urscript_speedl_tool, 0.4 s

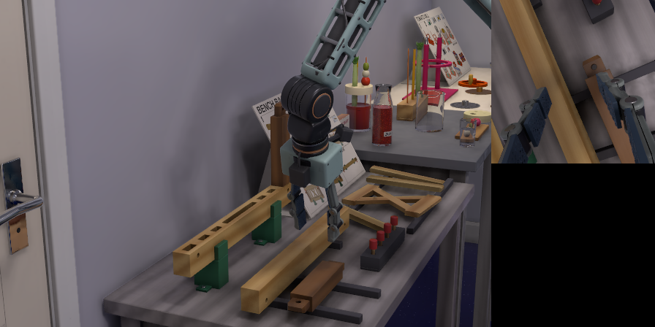R 125 536 1447, 9 93 36, 81 14 -57, 61. Base. Camera 1419, 0 28 96, 100 2 0

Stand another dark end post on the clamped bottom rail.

speedl(in_tool([-0.118, 0.080, 0.010, -0.13, 0.31, -0.41]), a=5)
rq_move(143)
set_base([0.000, 0.000, 0.000])
